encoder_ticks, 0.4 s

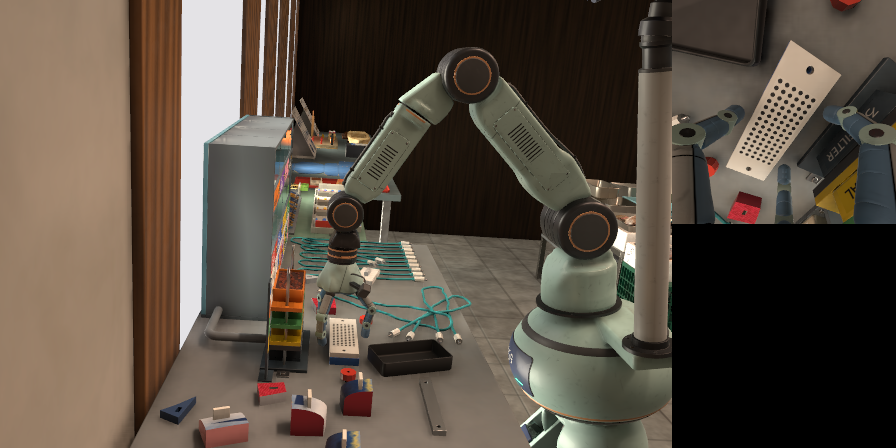R joints -1 28 112 2 31 -1, 434 17 36, 0 2 -100, 100 1 0, 98, tips 0 -57 147, 49 29 147, -49 29 147. Torso joints 245. Base. Camera 468 1254 577, -1 -97 -25, -100 0 7
2031,2365,3320,2069,2402,2040,98,0,-57,147,49,29,147,-49,29,147,245,0,0,2048

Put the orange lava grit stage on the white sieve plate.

2023,2268,3306,2047,2513,2066,99,0,-58,147,50,29,147,-50,29,147,245,0,0,2048
